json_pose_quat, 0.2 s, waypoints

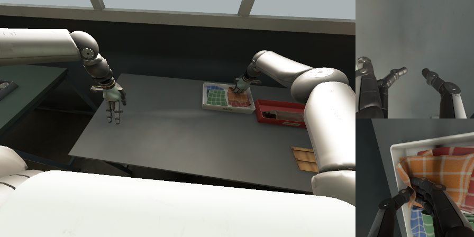R 795 -352 859, 36 -2 -93, -93 4 -36, 3, tips 0 -11 146, 23 1 146, 0 10 149, -23 4 146. L 501 334 955, 1 0 -100, 100 -4 1, 30, tips 0 25 145, 23 -95 136, 0 -23 147, -23 -102 129. Base. Head 5 56. Camera 127 7 1443, 55 5 -83, 9 -100 0
{"right": {"position": [0.795, -0.352, 0.859], "rotation": [0.126, -0.679, 0.710, -0.135], "gripper": 0.003, "thumb": [0.000, -0.011, 0.146], "index": [0.023, 0.001, 0.146], "middle": [0.000, 0.010, 0.149], "ring": [-0.023, 0.004, 0.146]}, "left": {"position": [0.501, 0.334, 0.955], "rotation": [0.004, 0.722, 0.692, 0.003], "gripper": 0.030, "thumb": [0.000, 0.025, 0.145], "index": [0.023, -0.095, 0.136], "middle": [0.000, -0.023, 0.147], "ring": [-0.023, -0.102, 0.129]}, "base": [0.000, 0.000, 0.000], "head": [0.086, 0.978]}

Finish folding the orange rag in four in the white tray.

{"right": {"position": [0.792, -0.352, 0.870], "gripper": 0.001, "thumb": [0.000, 0.004, 0.140], "index": [0.023, -0.003, 0.144], "middle": [0.000, -0.002, 0.144], "ring": [-0.023, 0.000, 0.144]}, "left": {"position": [0.501, 0.334, 0.954], "index": [0.023, -0.100, 0.132], "ring": [-0.023, -0.103, 0.129]}}
